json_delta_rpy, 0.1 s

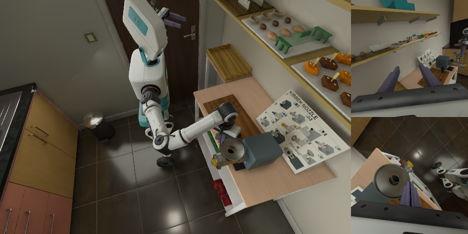R 407 -492 278, 3 1 -100, -75 66 -2, 2. L 281 270 523, 87 -47 -17, -49 -87 -6, 69. Base. Camera 224 -867 1075, -5 57 -82, 99 -6 -10

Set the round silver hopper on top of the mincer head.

{"right": {"position": {"x": -0.9, "y": 0.7, "z": -4.6}, "rotation": {"roll": -0.6, "pitch": -0.6, "yaw": 0.0}, "grip": 0.00}}
